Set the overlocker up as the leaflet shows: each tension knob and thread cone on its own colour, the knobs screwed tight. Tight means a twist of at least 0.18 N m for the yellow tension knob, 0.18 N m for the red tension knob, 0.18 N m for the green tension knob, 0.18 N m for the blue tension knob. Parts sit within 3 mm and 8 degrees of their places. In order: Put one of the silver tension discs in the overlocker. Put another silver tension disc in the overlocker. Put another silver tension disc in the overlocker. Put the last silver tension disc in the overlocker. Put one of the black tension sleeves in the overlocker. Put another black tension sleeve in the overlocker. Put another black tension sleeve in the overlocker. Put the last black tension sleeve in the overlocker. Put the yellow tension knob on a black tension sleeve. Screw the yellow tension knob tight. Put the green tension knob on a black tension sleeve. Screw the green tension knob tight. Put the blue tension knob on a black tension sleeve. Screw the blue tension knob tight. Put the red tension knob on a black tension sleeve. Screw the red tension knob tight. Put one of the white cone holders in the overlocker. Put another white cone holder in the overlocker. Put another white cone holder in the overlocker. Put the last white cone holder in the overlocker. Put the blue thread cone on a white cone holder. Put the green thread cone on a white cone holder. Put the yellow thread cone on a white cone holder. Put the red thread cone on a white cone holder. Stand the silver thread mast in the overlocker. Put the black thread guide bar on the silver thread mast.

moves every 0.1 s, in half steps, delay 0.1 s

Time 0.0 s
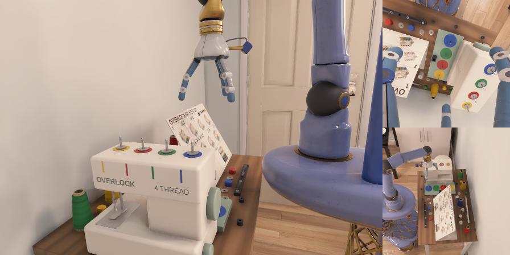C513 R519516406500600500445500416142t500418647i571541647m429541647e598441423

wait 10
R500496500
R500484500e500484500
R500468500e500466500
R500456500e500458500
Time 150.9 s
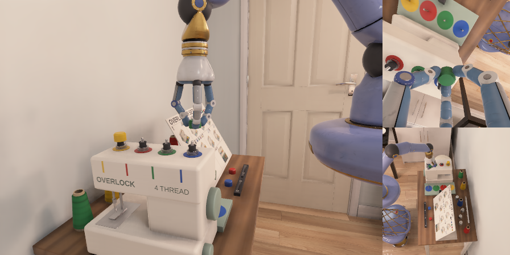C513 R506530387496600497591502459023t500482646i518510646m483510646e578430405

R440498465500476500500
R434500461500470500500
R443506466500474500500
R459512478501482502500
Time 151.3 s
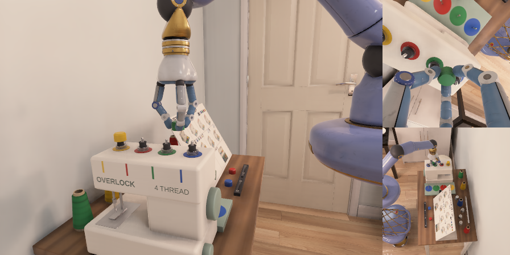C513 R493530379498600496597501476023t500482646i518510646m483510646e567441403

R481510487499490503500
hold
hold
hold
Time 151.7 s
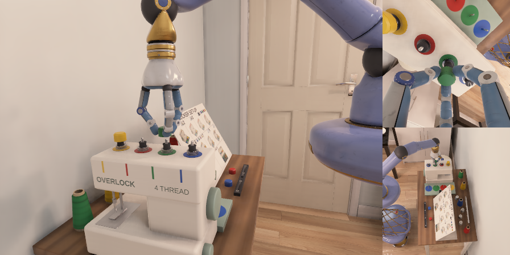C513 R489532377497600496598502482023t500482646i518510646m483510646e565443402

R501500502
R503502501
R503506501
R503508501
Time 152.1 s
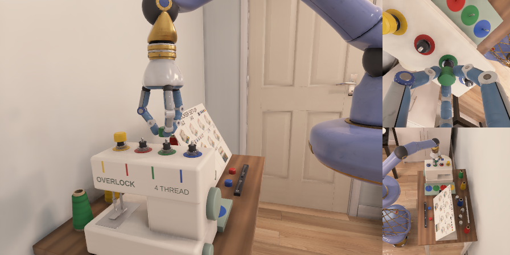C513 R489532377497600495598502482023t500482646i518510646m483510646e565443402

R500510500i485491492m516490491
R500510500
R500510500
R500508500
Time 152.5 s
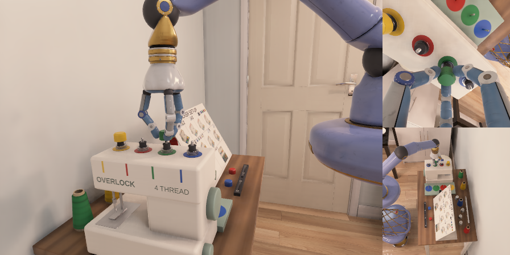C513 R489534377497600495598502482023t500482646i518510646m483510646e564443402

R500508500
R502510499
R500508500
hold
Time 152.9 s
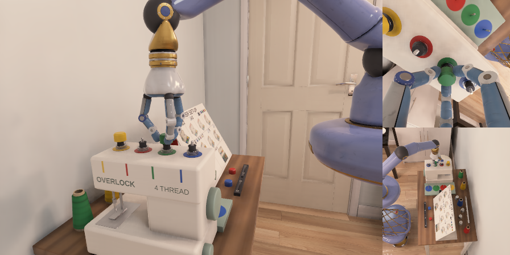C513 R489536377497600495598502482023t500482646i518510646m483510646e564444402

hold
R500504500501546497500
R501504502501592496500
R499506503502608493500
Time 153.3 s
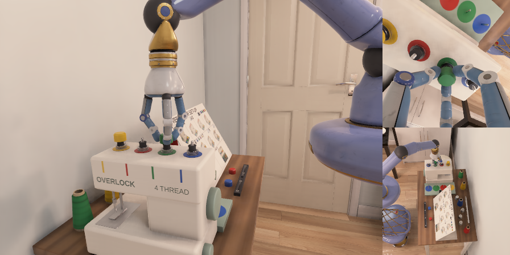C513 R489536377497600497587501451023t500482646i518510646m483510646e564443400

R499504503502612493500
R501504502503612497500
R501504502503612497500
R501504502501612497500e501504466
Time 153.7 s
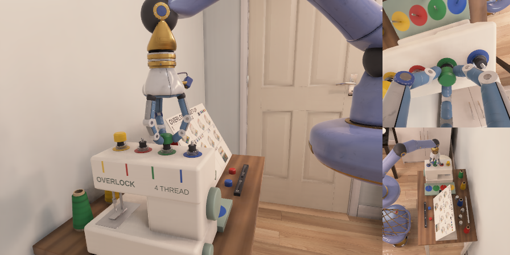C513 R489536377499600499522500402023t500482646i518510646m483511646e564444394

R501504502501612497500
R501504502500610500500
R501504502500612500500
R503504501500612500500
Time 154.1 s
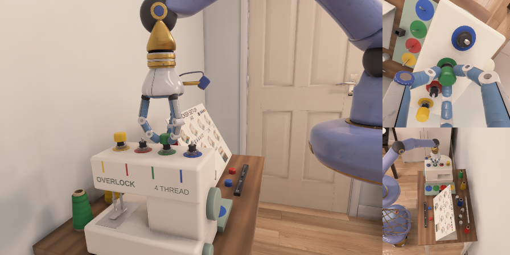C513 R490536377499600500442499419023t500482646i519510646m484511646e565444387

R503504501500612500500
R501504502500612500500
R501504502499612498500
R500504500500612500500
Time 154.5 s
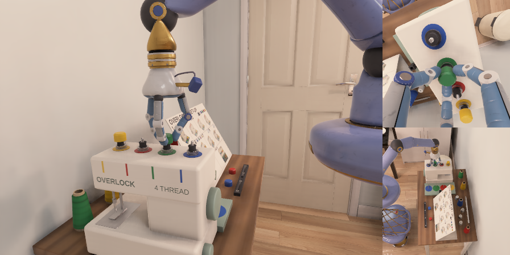C513 R490536377500600500401500489023t500482646i519510646m484511646e566445382

R500504500500612500500e504508467
R500504500500612500500
R500504500500610500500
R500504500500612500500i483492492m514488492
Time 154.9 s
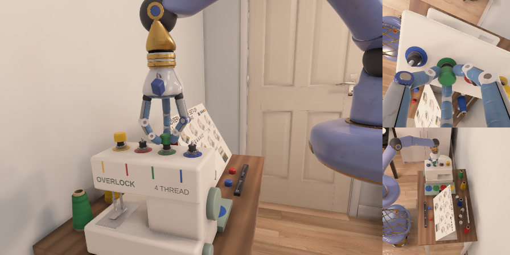C513 R490536377500600500419500558023t500482646i519510646m484511646e566446377

R500504500500612500500
R500504500500610500500
R500504500500612500500
R500504500500612500500
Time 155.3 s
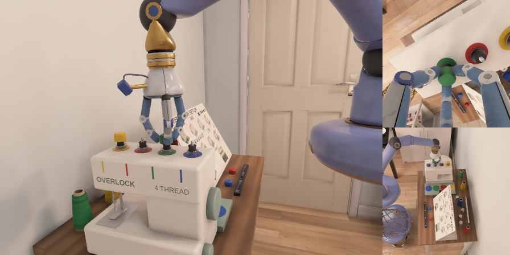C513 R490536377500600499499501600023t500482646i519510646m484510646e567449372

R500504500502612499500e503518470
R498504501502612499500
R498504501500606500500
R501504502501566502500
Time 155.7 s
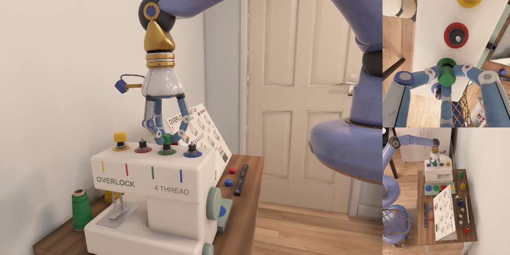C513 R489536377500600499572500569023t500482646i518510646m483510646e567452367

hold
R500504500
hold
R500500500500500500500
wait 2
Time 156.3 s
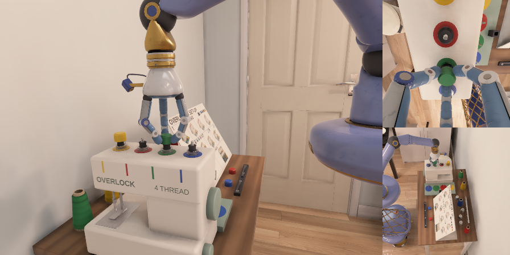C513 R489536377499600500579501561023t500482646i518510646m483510646e567452366

hold
R501502502500496500500t500511495i486493493m513490493
R503504501502492499500t500504499i494497498m505496498
R503504501501490497500t500499500i501500500m500501500
R503504501499480498500i501501500m499501500
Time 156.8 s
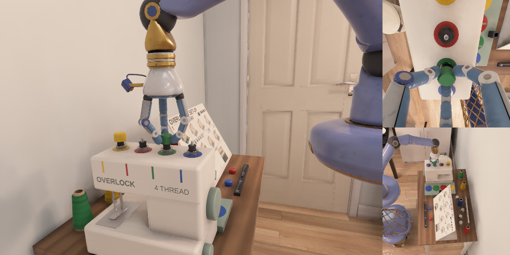C513 R489536377500600500576500564024t500481647i518510646m482509646e567452366

R501504502500444500500t500499500i502501500m499502500
R501502502500406500500t500499500i502501500m498501500
R503500501500388500500t500498499i503502500m497502500
R501498502500384500500t500498499i501501500
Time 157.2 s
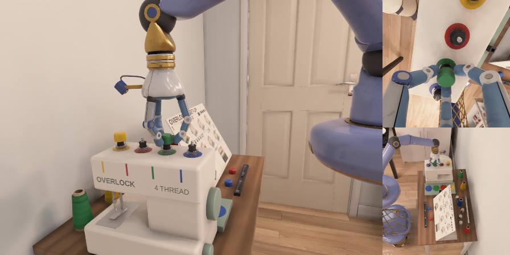C513 R490537377500600500535500594030t500478647i521512646m480511646e567449370

R500498500500384500500m499501500
R500498500500384500500
R500498500500384500500t500499500e498492520
R500498500500386500500t500498500i501500500m499500500
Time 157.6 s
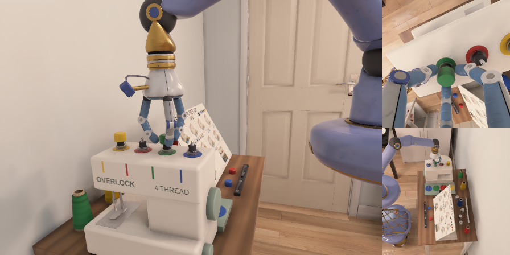C513 R490537377500600500450500586033t500476646i521512646m479512646e567447375

R500498500499384498500
R501500502499384498500
R501500502500386500500
R500498500500386500500
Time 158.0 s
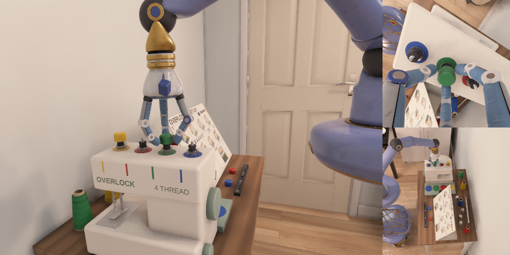C513 R490537377500600500401500516035t500474646i522512646m478512646e566445381

R500498500499386498500m500501500
R500500500499384498500
R500500500500384500500e498496520
R500498500500386500500
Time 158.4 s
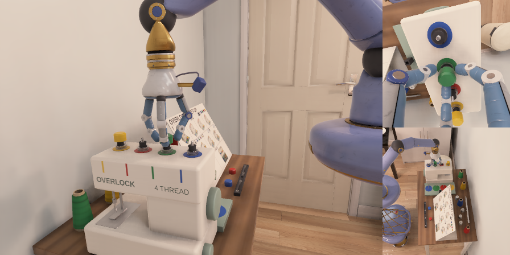C513 R490537377500600500425500434035t500474646i522512646m478513646e565444387

R502498499499384498500
R501500502499386498500
R501500502500386500500
R500500500500384500500
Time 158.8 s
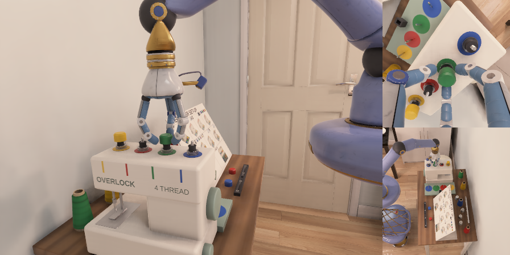C513 R490536377500600500502500400035t500474646i522512646m478513646e564444393

R500498500500384500500
R500500500500384500500
R500500500500384500500
R500500500499386498500e496504520
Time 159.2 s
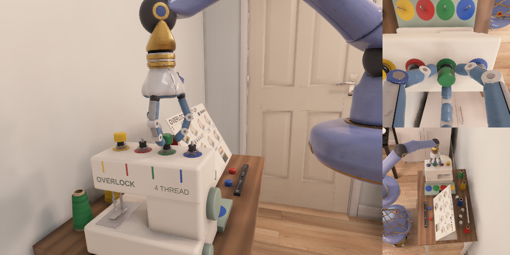C513 R490536377500600500579500438035t500474646i522512646m478513646e563445398

R500498500499386498500
R500498500500392500500
R501500502500434500500
R500500500500478500500
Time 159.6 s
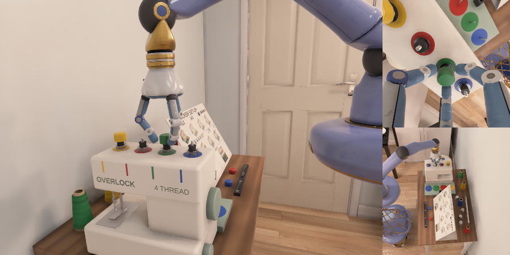C513 R490536377500600500599500514036t500474646i522512646m478513646e562446402

hold
R502500499498500501500
hold
R500500500500500500500
